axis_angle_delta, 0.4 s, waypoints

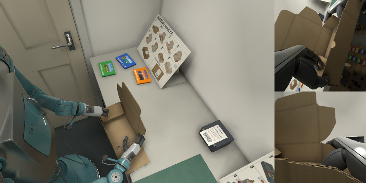R 494 -80 874, 31 81 -50, 88 -5 47, 53, tips 32 20 123, 21 90 125, 4 85 126. L 371 85 924, 27 28 -92, -93 32 -17, 32, tips 15 -24 124, 21 -74 125, 4 -69 125. Base. Camera 355 -442 1781, 24 56 -79, 93 -37 2

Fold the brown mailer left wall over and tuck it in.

right position: -0.2 0.4 -1.4; rotation: -0.90 -0.42 -0.07 1.7; gripper: 6.3; thumb: -1.7 -1.2 0.1; index: 0.0 -0.4 0.0; middle: 0.0 0.0 0.0
left position: 0.0 -0.1 -1.1; rotation: 0.67 0.66 -0.34 17.0; gripper: 3.3; thumb: 0.0 0.1 0.0; index: 0.0 0.0 0.0; middle: 0.0 0.0 0.1
base: 0.0 0.0 0.0
